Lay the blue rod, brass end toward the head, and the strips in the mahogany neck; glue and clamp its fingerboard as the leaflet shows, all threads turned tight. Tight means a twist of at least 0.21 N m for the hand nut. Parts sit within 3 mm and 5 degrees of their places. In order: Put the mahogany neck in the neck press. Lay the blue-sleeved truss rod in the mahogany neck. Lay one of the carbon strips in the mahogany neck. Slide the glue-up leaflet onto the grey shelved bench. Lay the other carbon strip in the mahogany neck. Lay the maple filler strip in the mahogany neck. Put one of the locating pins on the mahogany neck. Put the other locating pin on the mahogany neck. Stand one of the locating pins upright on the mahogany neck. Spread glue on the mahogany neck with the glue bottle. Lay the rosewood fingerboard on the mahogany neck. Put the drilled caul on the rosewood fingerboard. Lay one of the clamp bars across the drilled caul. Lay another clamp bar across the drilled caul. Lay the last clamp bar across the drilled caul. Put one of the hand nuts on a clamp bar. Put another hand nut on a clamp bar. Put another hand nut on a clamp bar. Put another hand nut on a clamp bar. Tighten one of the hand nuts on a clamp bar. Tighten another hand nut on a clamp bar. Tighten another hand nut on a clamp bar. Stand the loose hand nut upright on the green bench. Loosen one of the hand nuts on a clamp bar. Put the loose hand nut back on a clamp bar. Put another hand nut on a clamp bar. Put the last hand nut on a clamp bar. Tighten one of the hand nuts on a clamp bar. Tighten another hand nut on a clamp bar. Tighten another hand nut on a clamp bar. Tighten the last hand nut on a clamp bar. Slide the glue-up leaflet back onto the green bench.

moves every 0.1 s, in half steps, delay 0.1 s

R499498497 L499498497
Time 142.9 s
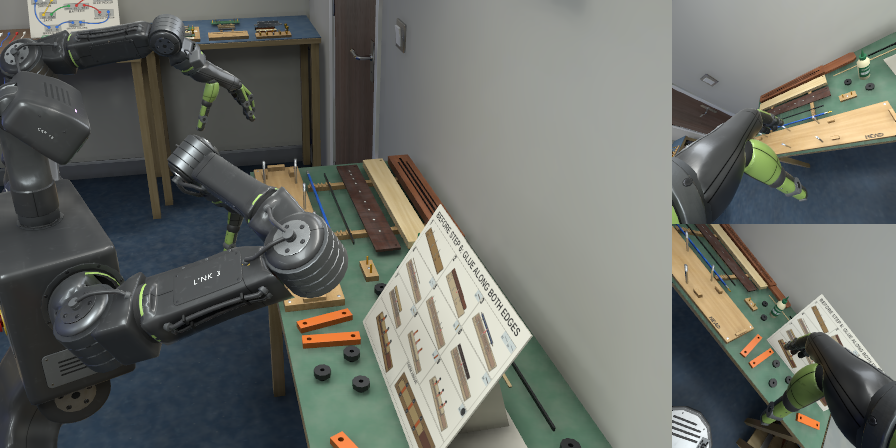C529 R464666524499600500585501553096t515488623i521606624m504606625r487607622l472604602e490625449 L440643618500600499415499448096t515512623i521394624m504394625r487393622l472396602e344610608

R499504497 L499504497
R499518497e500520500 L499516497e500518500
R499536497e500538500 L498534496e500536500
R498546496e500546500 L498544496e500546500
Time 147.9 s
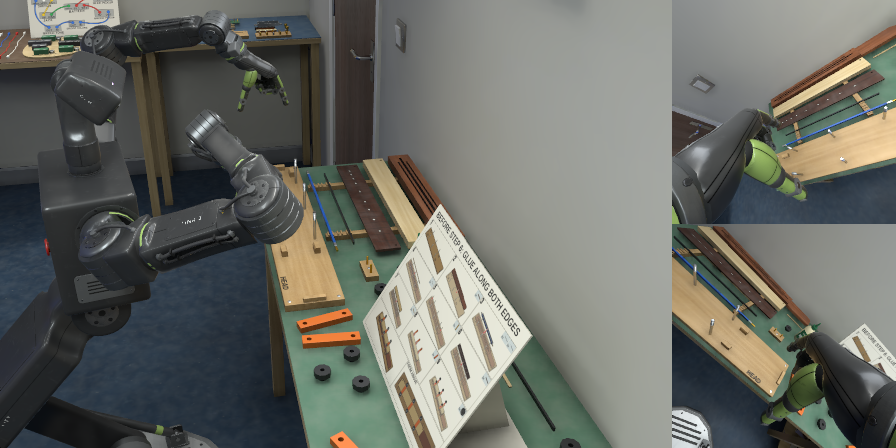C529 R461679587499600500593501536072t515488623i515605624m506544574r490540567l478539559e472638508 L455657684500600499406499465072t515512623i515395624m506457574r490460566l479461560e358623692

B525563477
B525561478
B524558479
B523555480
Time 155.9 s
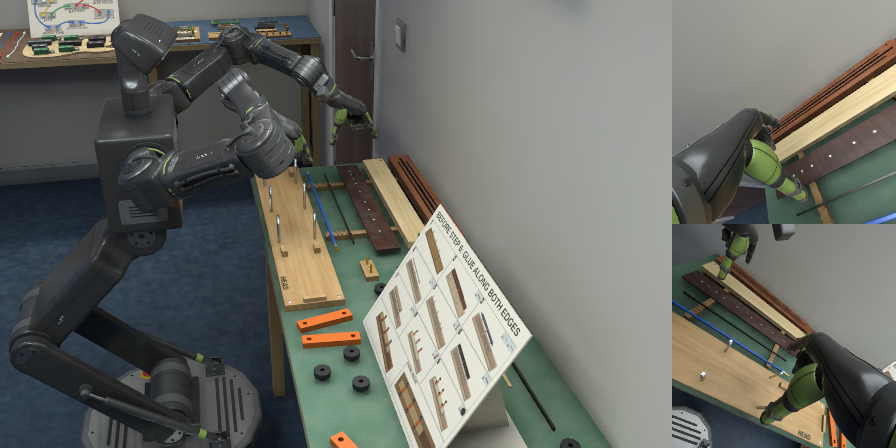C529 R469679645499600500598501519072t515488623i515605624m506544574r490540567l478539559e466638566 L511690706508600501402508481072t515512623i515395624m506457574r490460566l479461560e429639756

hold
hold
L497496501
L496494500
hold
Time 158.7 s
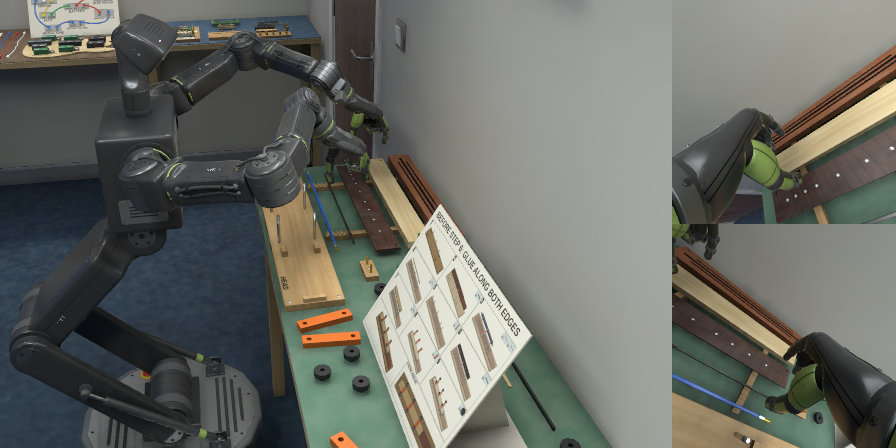C529 R510689643502600501598498520043t515507625i515585625m507544574r490541566l478539559e469652562 L523693707508600501402508481043t515493625i515415625m506456574r490460566l479461559e435643751

R619528492502500494500 L534510502e521508478
R618534497502500494500 L538516503e523510474
R614540499 L543526506
R605548502500500496500m500500499 L551538509
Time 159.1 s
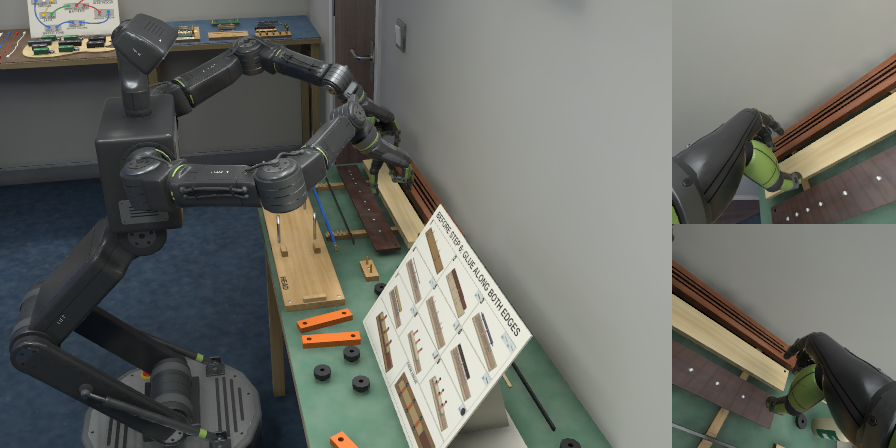C529 R536696642505600501598495520044t515506624i515587625m506544575r490541566l478539559e473658568 L531696708508600501402508481044t515494624i515413625m506457575r490460566l479461559e440645747

R593552507 L557544510501500498500l500500501
R575552509500500496500 L555548511
R557548510 L549546509
R539534510 L535534508
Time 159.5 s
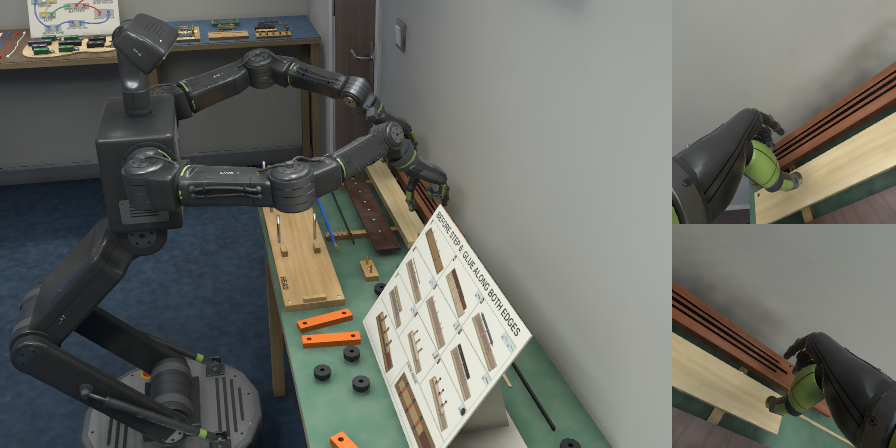C529 R557707643507600501598493520045t515506624i515587625m506544574r490541566l478539559e477664580 L543706710507600501402507481044t515494624i515413625m506457575r490460566l479461560e447653740

R521520508 L521520504
R507506504 L508506503
L500500500
hold
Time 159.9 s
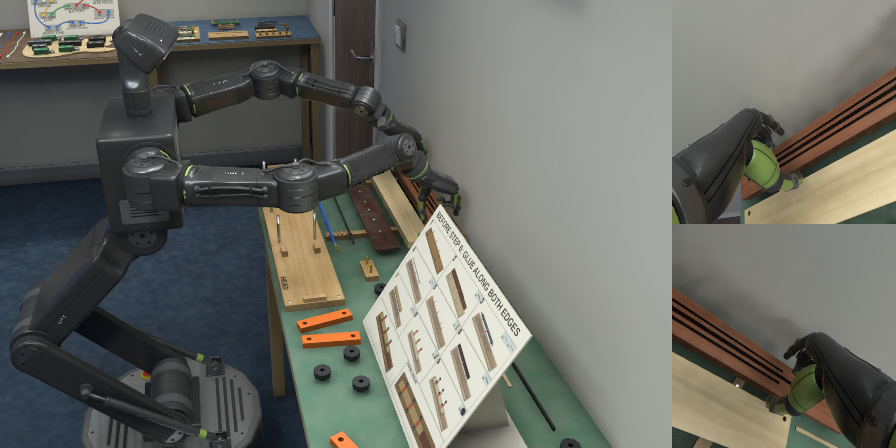C529 R563713644508600501598492520045t515506624i515587625m506544574r490541566l478539559e478668586 L549711711508600501402508481045t515494624i515413625m506457575r490460566l478461560e450658735

hold
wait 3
R496494502
hold
L497496501
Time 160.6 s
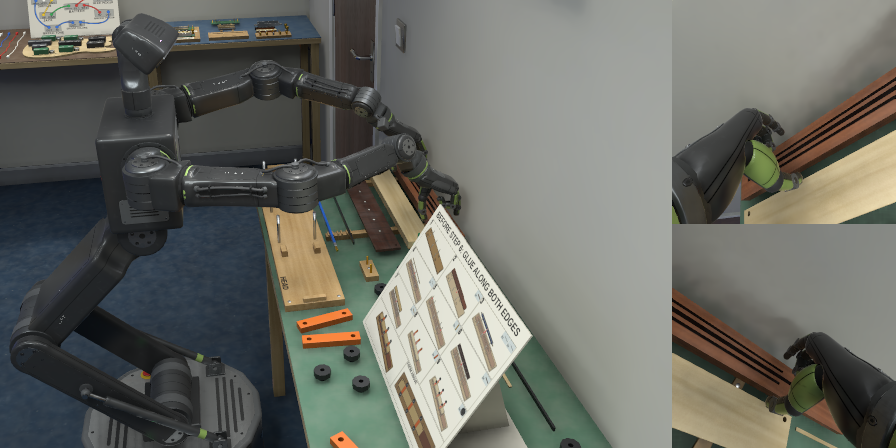C529 R563713645508600501598492520045t515506624i515587625m506544574r490541566l478539559e478668586 L549711711508600501402508481045t515494624i515413625m506457575r490460566l478461560e450658735

hold
hold
R502508501 L504510500
R508518503 L511522502
R512528503 L511534502499500502500
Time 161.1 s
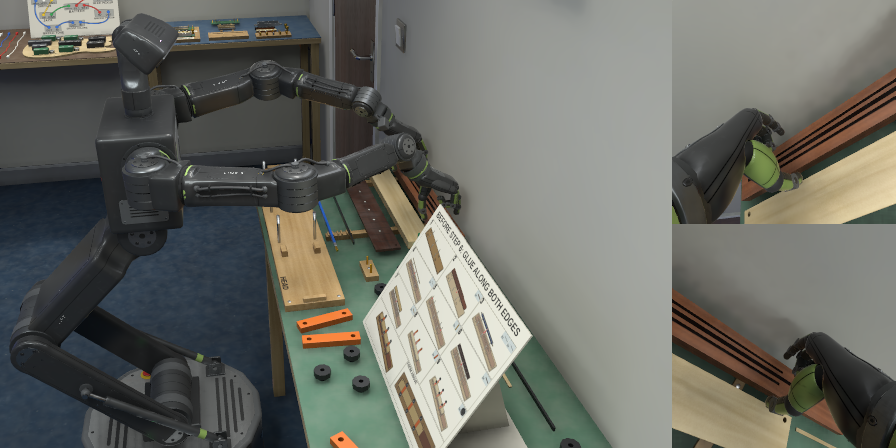C529 R564713645508600501598492520045t515506624i515587625m506544574r490541566l478539559e478668587 L550712711508600501402508481045t515494624i515413625m506457575r490460566l478461560e450659735

R511532505503500499500 L511536502
R505532503 L504534500
R500524500 L500526500e505514489
R496512500 L496512502
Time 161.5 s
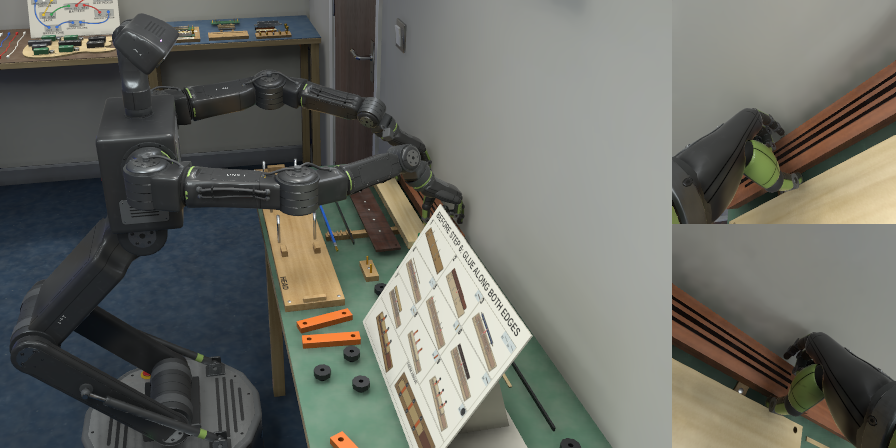C529 R566720646508600503598492520045t515506624i515587625m506544574r490541566l478539559e478672590 L553720711507600501402507481045t515494624i515413625m506457575r490460566l478461560e452664732

L496502500
hold
Rt500506500i500494500 Lt500495500i500506500
hold
